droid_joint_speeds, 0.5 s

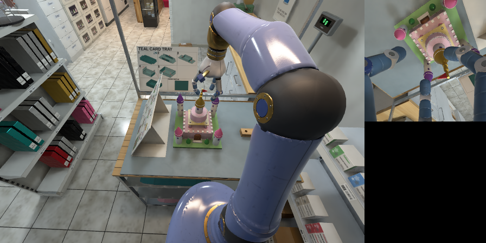R joints -2 12 7 82 1 84 -20, 491 65 380, 2 4 -100, 88 48 3, 59, tips 0 -38 146, 32 19 147, -32 19 146. Torso joints 587. Base. Camera 17 153 757, 64 2 -77, 3 -100 0

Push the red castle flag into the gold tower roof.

[0.02, -0.26, -0.01, 0.39, 0.03, -0.13, -0.04, 0.58, 0.000, 0.000, 0.000, 0.000, 0.000, 0.000, 0.000, 0.000, 0.000, 0.000, 0.000, 0.000, 0.000]
